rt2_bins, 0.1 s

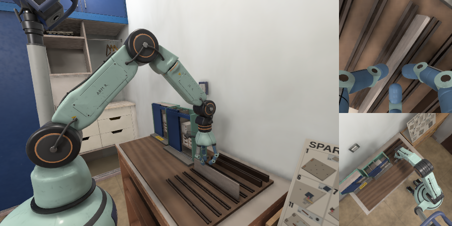R 522 -41 95, 0 -1 -100, 100 2 0, 21, tips 0 -19 147, 16 9 146, -16 9 146. Base. Camera 68 -535 476, 48 85 -21, 86 -50 -8

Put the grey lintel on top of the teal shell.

0 127 128 124 128 128 128 216 128 128 128 128 128 128 128 128 128 128 128 128
